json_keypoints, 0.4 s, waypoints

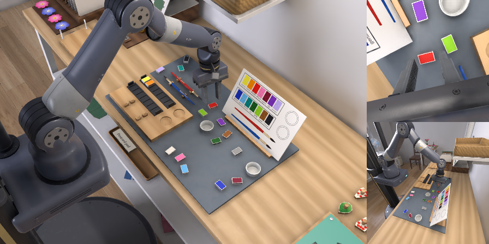R 595 -35 59, -3 -20 -98, -99 16 0, 38. Base. Camera -35 -754 1056, 37 53 -76, 81 -59 -1
{"arm": {"points": [598.5, -11.1, 176.6, 623.1, -39.9, 59.1, 566.0, -30.6, 59.2]}, "base": [0.0, 0.0, 0.000]}

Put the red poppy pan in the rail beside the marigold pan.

{"arm": {"points": [603.2, -7.9, 166.0, 627.5, -37.6, 48.7, 570.6, -27.3, 48.5]}}
